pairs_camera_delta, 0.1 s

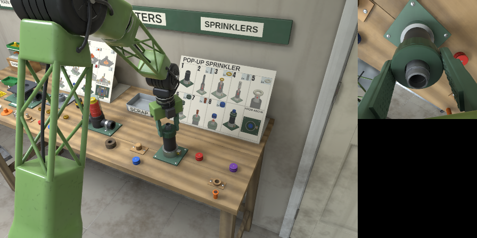R -39 48 1068, 6 80 60, 88 -32 34, 58. Base. Camera 799, -6 -80 -60

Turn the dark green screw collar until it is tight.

position x=+0 y=+0 z=+0 rotation rx=+0.1 ry=+1.2 rz=+0.9 grip=+10 | base forward=+0 left=+0 turn_left=+0.0
